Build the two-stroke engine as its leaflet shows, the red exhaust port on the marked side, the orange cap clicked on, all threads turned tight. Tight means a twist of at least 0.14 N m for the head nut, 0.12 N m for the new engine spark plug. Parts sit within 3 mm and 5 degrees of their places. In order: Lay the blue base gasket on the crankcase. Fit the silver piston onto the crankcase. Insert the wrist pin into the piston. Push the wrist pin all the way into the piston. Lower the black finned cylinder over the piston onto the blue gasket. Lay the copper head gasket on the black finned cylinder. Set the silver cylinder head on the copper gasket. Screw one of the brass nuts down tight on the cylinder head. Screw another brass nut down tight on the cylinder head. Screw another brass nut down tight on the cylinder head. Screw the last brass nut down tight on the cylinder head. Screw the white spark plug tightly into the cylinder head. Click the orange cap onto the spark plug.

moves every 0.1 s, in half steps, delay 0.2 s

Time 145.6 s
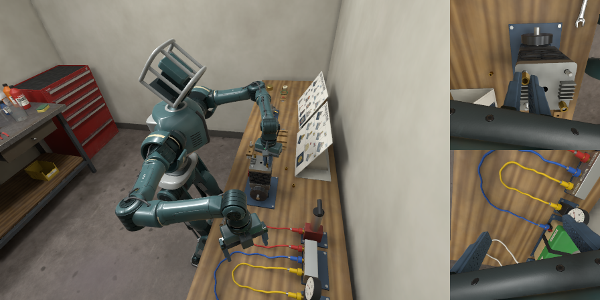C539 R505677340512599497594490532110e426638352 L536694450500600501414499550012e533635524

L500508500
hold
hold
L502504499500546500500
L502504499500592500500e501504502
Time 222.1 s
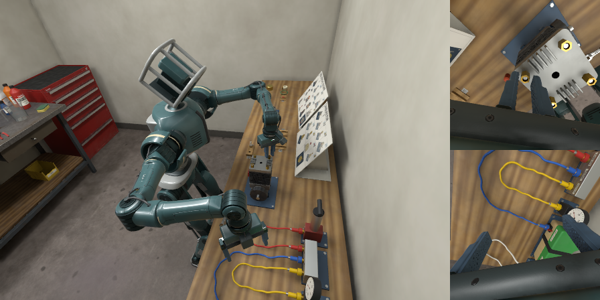C539 R505677340512599497594490532110e426638352 L541695467501600501406501467020e535642541

L500500500500400500500e499490502
L500500500500390500500
L500500500499388498500
L500500500499388498500e499492502
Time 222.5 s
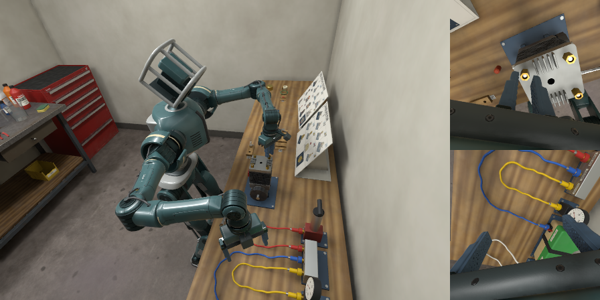C539 R505677340512599497594490532110e426638352 L541694467500600501436501423020e535641541

L500500500500388500500
L500500500500388500500
L500500500500390500500e499490502
L500500500500390500500
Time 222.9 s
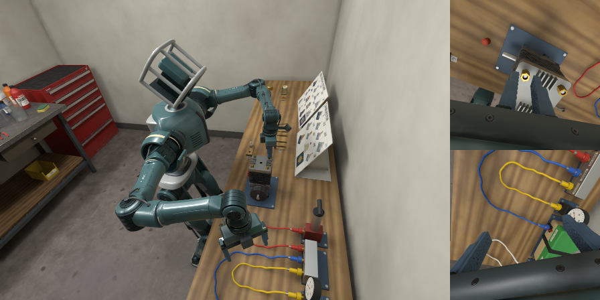C539 R505677340512599497594490532110e426638352 L541694467500600501505501400020e535640542

L500498500499388498500
L500500500500388500500e498488501
L500500500500388500500
L500500500500388500500
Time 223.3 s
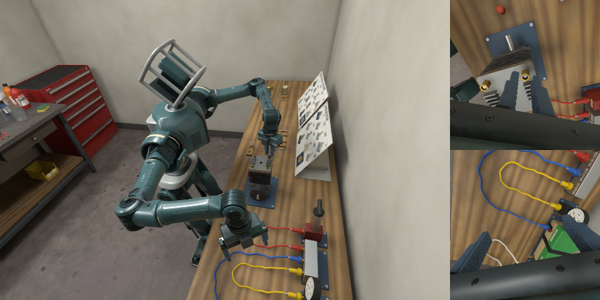C539 R505677340512599497594490532110e426638352 L541693467501600501577500436020e534638542

L500500500500388500500
L500500500500388500500e498486499
L500500500500388500500
L500500500500390500500
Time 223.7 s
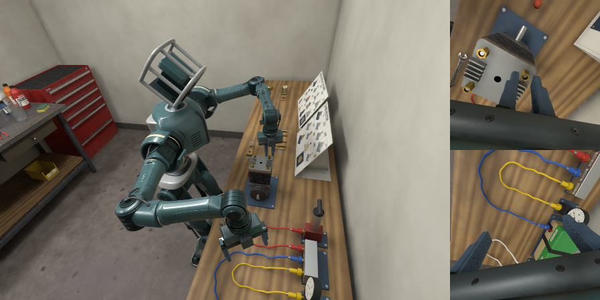C539 R505677340512599497594490532110e426638352 L541694467500600501597499525020e534635542

L500500500500386500500e497486497
L500500500500388500500
L500504500500414500500
L500512500500458500500
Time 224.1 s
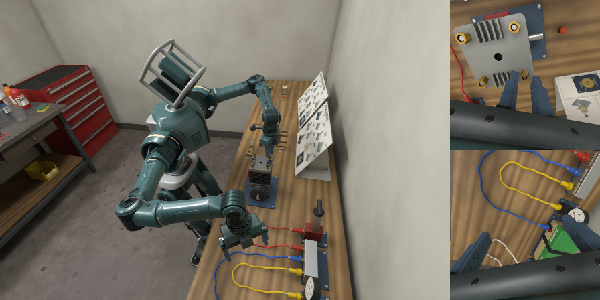C539 R505677340512599497594490532110e426638352 L541694467500600501546499589020e533632541

L500512500
L500506500
hold
hold
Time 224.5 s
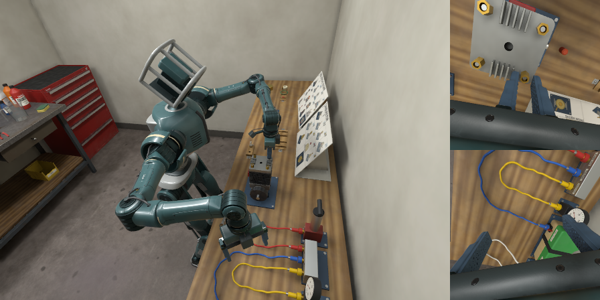C539 R505677340512599497594490532110e426638352 L541695467500600501518499598020e533633541

L500500500500500500480
hold
hold
hold
L501500502500526500500
